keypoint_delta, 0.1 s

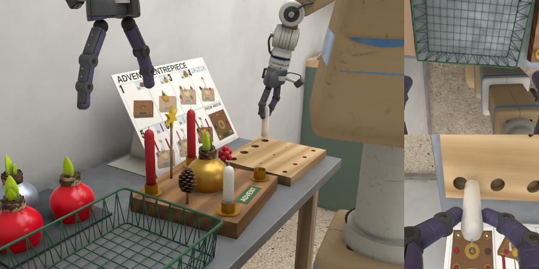R 195 342 1254, -17 98 13, -58 0 -82, 16, tips 0 -16 146, 0 17 146. L -119 126 602, 0 100 0, 46 0 89, 126, tips 0 75 146, 0 -74 147. Base. Camera 464, 0 31 95, 100 0 0

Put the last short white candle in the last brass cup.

R491489454491499485509499509t500513495i500482492 L500500500500500500500500500 B500500500
